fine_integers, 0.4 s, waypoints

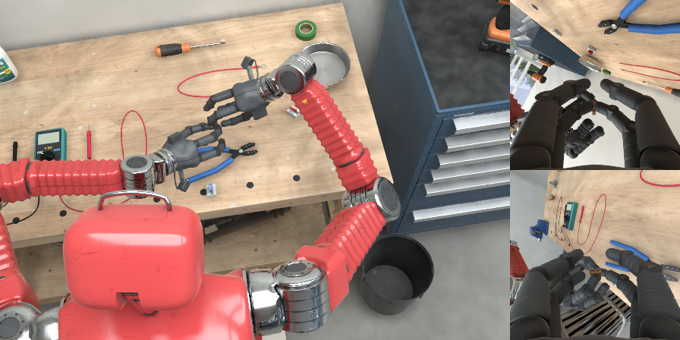R 531 -138 1072, 11 76 -63, 30 -64 -71, 30, tips 18 -23 147, 18 23 147, -18 23 147, -18 -23 146. L 500 -124 1040, 58 -71 -40, 58 70 -41, 12, tips 18 14 146, 18 -14 146, -18 -9 144, -18 7 144. Camera -255 -177 2243, 47 -2 -88, -14 -99 -5
53095,-13781,107213,-22569,-2872,-2907,3010,1842,-2310,14661,1842,2300,14669,-1842,2272,14683,-1842,-2288,14645,49978,-12378,103990,4443,20473,-8512,1247,1842,1447,14649,1842,-1400,14640,-1842,-865,14416,-1842,696,14381

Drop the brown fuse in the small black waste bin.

53255,-13077,106548,-22574,-2871,-2903,2992,1842,-2335,14683,1842,2266,14715,-1842,2274,14710,-1842,-2320,14696,49974,-12383,104000,4444,20471,-8514,1258,1842,1402,14630,1842,-1489,14647,-1842,962,13468,-1842,-1003,13471
